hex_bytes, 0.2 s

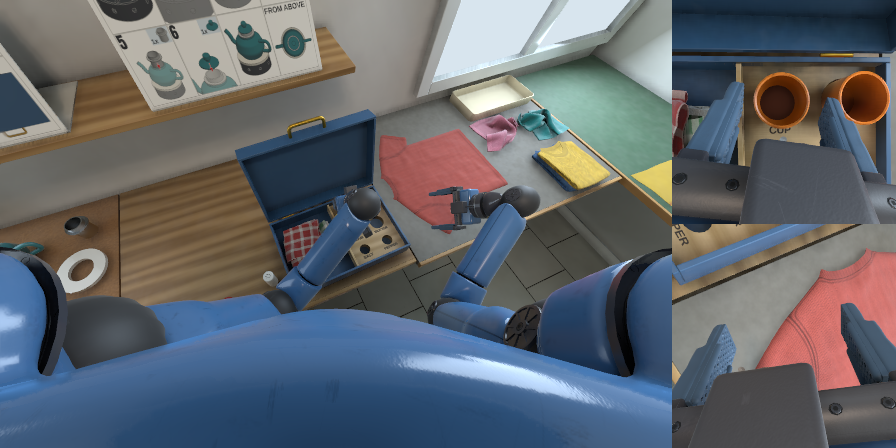R 312 654 381, -53 78 35, -8 -45 89, 93. L 35 660 418, -14 82 55, 97 0 24, 66. Base. Head 0 63. Camera 783, 0 89 45, 100 0 0

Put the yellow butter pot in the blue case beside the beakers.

80080080080080080003B7E47967CD7DD7FC8334AF800800800800800
